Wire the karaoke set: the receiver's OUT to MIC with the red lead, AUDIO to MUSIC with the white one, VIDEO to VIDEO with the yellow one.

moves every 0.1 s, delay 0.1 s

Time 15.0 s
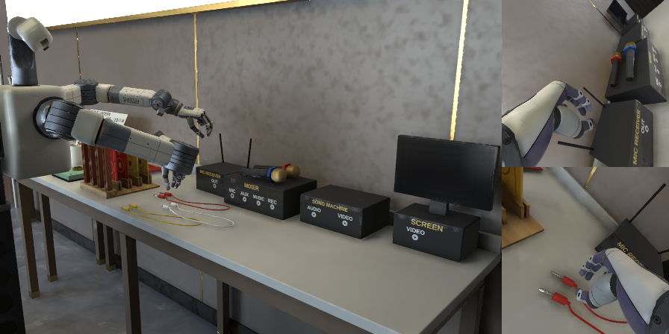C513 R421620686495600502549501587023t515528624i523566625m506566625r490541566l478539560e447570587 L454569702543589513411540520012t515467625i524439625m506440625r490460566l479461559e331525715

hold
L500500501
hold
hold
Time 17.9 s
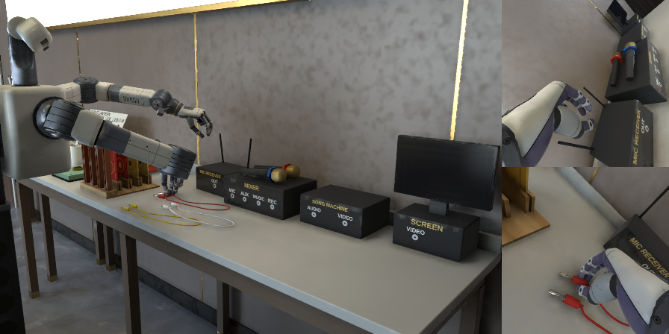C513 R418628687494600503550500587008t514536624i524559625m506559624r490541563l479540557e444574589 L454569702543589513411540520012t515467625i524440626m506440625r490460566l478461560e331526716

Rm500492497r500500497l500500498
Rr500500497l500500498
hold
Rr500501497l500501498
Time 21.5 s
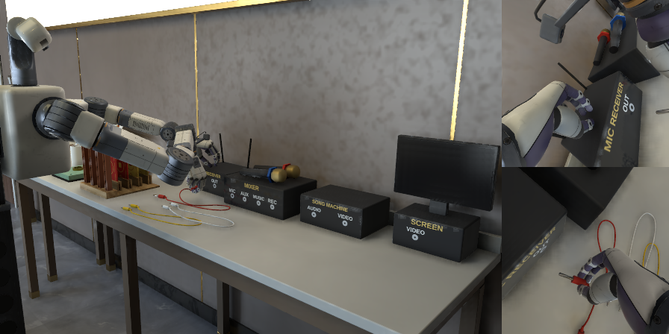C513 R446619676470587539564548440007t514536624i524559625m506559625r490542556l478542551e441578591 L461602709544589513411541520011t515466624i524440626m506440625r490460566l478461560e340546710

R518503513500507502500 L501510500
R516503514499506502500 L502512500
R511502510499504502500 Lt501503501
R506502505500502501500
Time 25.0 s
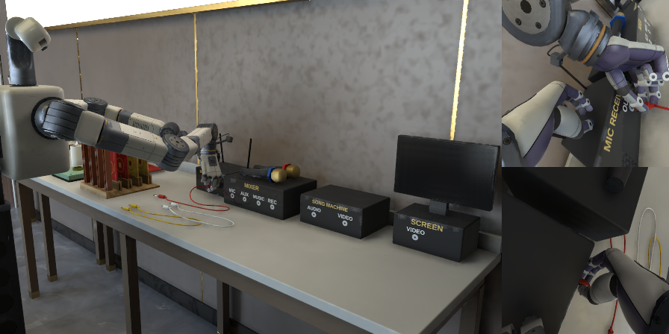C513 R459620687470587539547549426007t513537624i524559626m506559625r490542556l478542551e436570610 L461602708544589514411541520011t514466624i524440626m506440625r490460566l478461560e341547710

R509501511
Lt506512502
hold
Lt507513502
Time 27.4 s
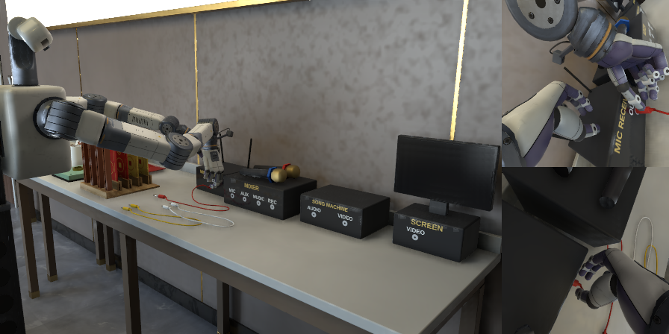C513 R460614684470588537555548431024t515527624i524566625m507567625r490540565l478539557e440569604 L460594709543589514411540520025t520480626i524440626m506440625r490460566l478461560e338541712

R476484490502472492500r500500501l501500502 L493469502t496490498
R478491493502471492500 L493469503t498495499
R480497497501472492500e506499486 L493469502
R481499499501472492500e506497488 L492468502500499500500
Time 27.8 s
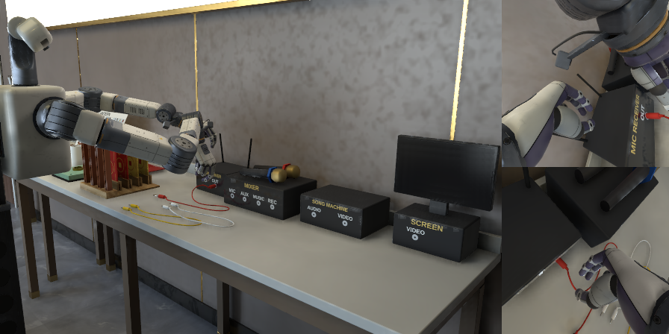C513 R450607679467591526583541463024t515527624i524567625m506566625r490540566l479539559e444570594 L457580710543589514410540519012t515467624i524440626m506440625r490460566l478461560e333533715

R481500500502472492500e505497489 L492469499
R479502500502472492500e504499489 L491469497
R478504500502472492500 L490470495
R478504501502472491500 L489471492
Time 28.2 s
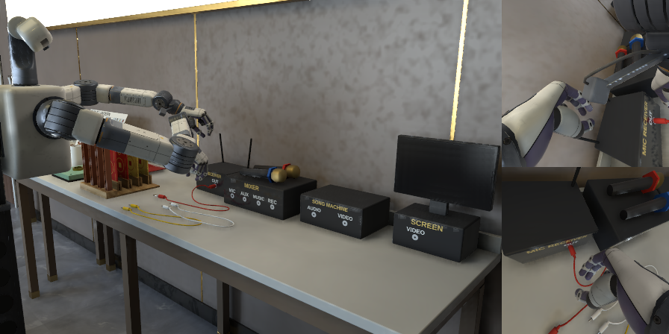C513 R442607678470594516595530500024t515527624i524567625m506566625r490540566l479539559e446569589 L453567710543589514410540518012t515467625i524440626m506440625r490460566l478461560e329526717

R479503501502473491500 L489473490500499500500
R480504501502473492500 L488474487e490479500
R480504501502472492500 L488475485500499500500
R482504500502472492500 L487475484
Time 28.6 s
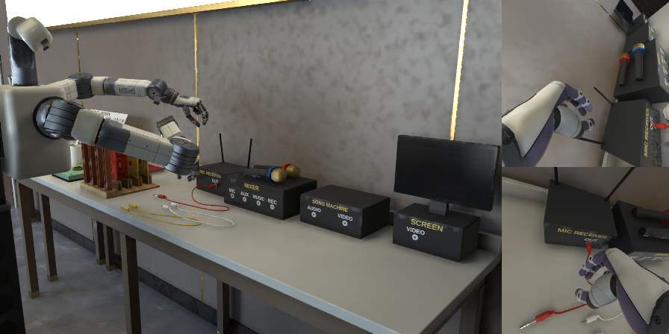C513 R434609679478597508591518538024t515527624i524567625m506566625r490540566l479539559e447570586 L448556705543589515410541518012t515467625i524440626m506440625r490460566l478461560e324518717

R483504500502473492500e504496490 L487476483500499501500
R484505500502472492500 L487476483
R482508500501475493500 L487476484500499500500
R477515499501481494500 L487477484
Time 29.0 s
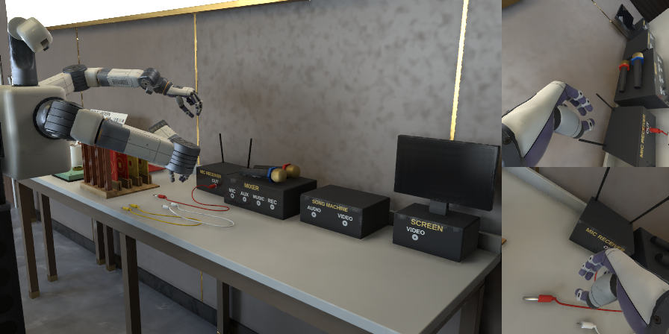C513 R427611678487599503570507571024t515527624i524567625m506566625r490540566l479539559e448569582 L443545698542589515410540516012t515467625i524440626m506440625r490460566l478461560e320511717

R474520499501485495500 L489479485499499500500
R477524497501486496500 L491483489
R485520498501489497500 L494490493e495490498
R494511498501494499500
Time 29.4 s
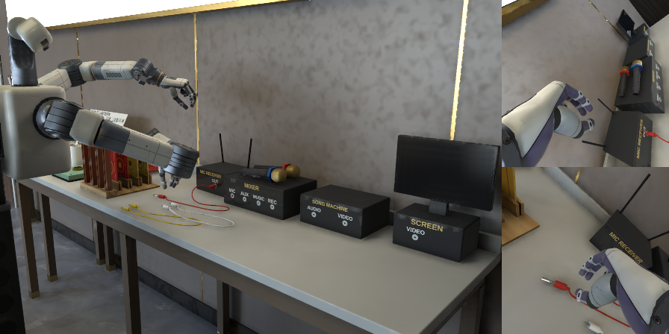C513 R418619677494600502553502585024t515527624i524567625m506566625r490540566l479539559e447573581 L438537693543589515410541515012t515467625i524440626m506440625r490460566l478461560e318507716

R499502500
hold
L500500500
hold
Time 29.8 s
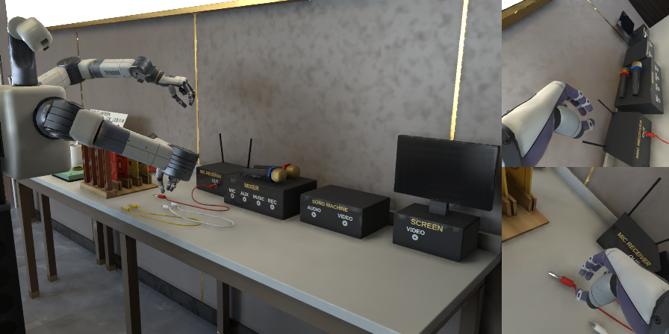C513 R417621677494600502551501586024t515527624i524567625m506566625r490540566l479539559e447573581 L438537693542589515410540515012t515467625i524440626m506440625r490460566l478461560e318506716

hold
hold
R499498499
R498498499
hold
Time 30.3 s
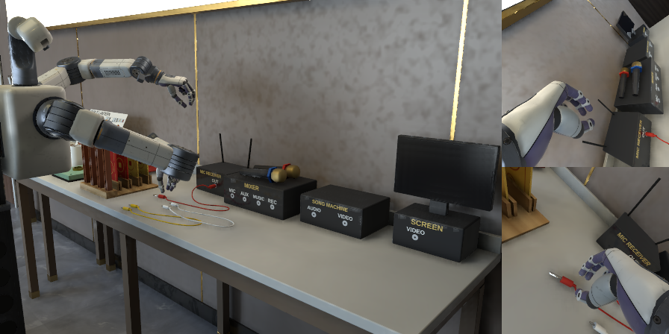C513 R417620677494600503551501586024t515527624i524567625m506566625r490540566l479539559e447573581 L438537693542589515410540515012t515467625i524440626m506440625r490460566l478461560e318506716

hold
hold
R495507503500499500500
R490513505500498500500
R490517505
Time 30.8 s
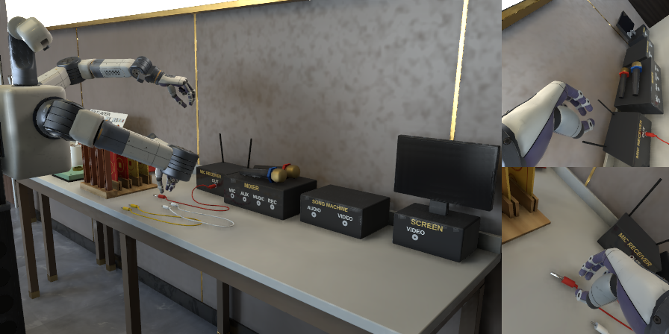C513 R415623678494600502549501587024t515527624i524567625m506566625r490540566l479539559e446574582 L438537692542589515410540515012t515467625i524440626m506440625r490460566l478461560e318506716

R496516503
R499515500e498503501
R500512499e499502500
R501505500500500500500
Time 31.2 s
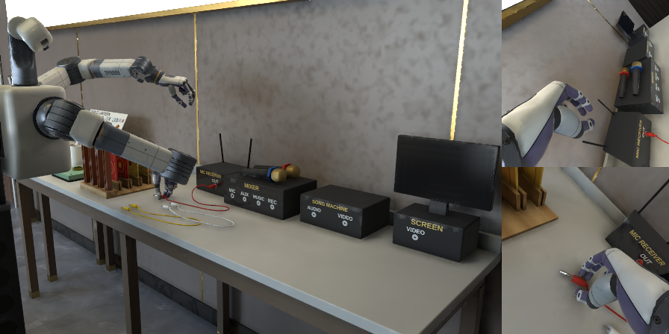C513 R413628679494600502549501587024t515527624i524567625m506566625r490540566l479539559e445576583 L438537693542589515410540515012t515467625i524440626m506440625r490460566l478461560e318506716

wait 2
Rm500502501
hold
Rt500505500i500495500m500497501
hold
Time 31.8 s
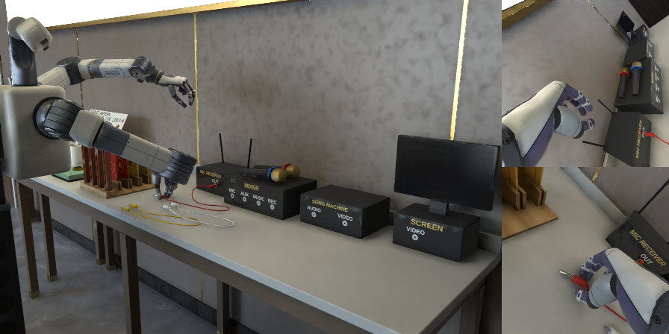C513 R413628679494600503549500587023t515527625i524566625m506565625r490540566l479539559e445576583 L438537692543589515410540515012t515467625i524440626m506440625r490460566l478461560e318506716

Rt500506500i500495500m500496501
R500504499t500505500i500495500m500495500
Rt500505500i500495500m500495500
Rt500503500i500494500m500495500
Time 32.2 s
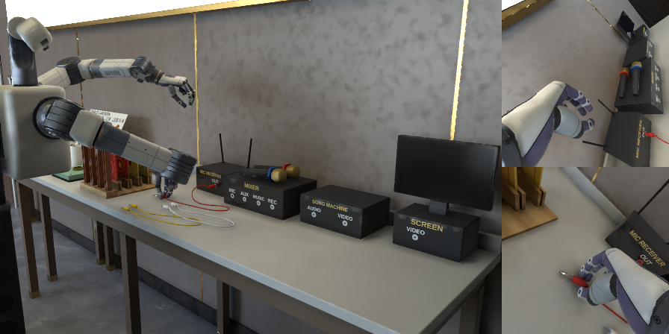C513 R414628679495600503549500587013t515533625i524560626m506562625r490540566l479539559e445576583 L438537693542589515410540515012t515467625i524440626m506440625r490460566l478461560e318506716

R499504498t500500499i500500499m500495500
Rm500495500
Rt500503499i499496499m500499500
Rt501512497i499492499m500498499r500500499l500500499
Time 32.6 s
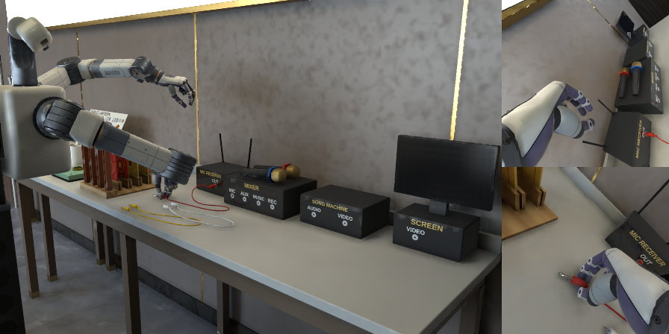C513 R414628679495600503549500587011t515532624i524560625m506558625r490540566l479539559e445576583 L438537693542589515410540515012t515467625i524440626m506440625r490460566l478461560e318506716

Rt502519495i498489498m500495498r500500497l500500497
Rt502523492i498488496m499492496
Rt503521493m499491496r500500497
Ri497487495r500500497l501501498
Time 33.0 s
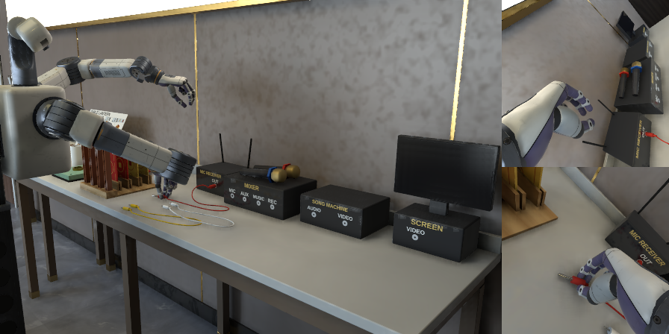C513 R414628679495600503549500587007t514536624i525558626m506558625r490540563l479539557e445576583 L438537692543589515410540515012t515467625i524440626m506440625r490460566l478461560e318506716

Rl501501498
Rt503521492r500500497l501501498
Rr500500497l500500498
hold
Rr500501497l500500498
